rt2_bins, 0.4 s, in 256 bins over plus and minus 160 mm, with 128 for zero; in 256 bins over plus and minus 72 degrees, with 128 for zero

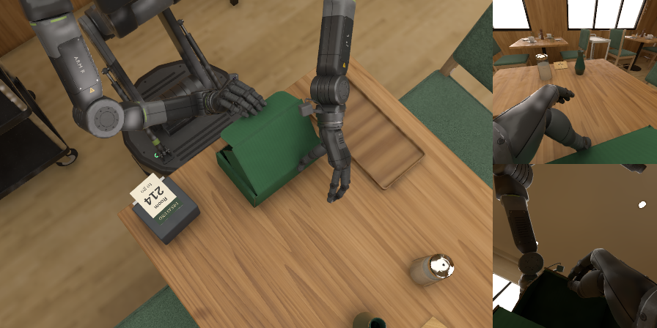R 426 28 913, 95 25 20, -21 0 98, 0, tips 15 40 125, 21 53 125, 4 55 125, -13 55 123, -27 53 109. L 637 29 836, 9 -62 -78, -99 -1 -11, 93, tips 17 1 124, 21 -106 124, 4 -106 125, -12 -107 122, -28 -104 102. Base. Camera 808 -312 1891, -28 21 -94, 63 78 -1

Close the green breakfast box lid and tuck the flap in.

0 130 128 125 128 126 128 255 128 128 128 128 131 129 128 128 128 128 128 128 128 128 128 127 128 128 128 128 128 0 128 127 129 128 128 128 128 128 128 128 128 128 128 128 128 128 128 128
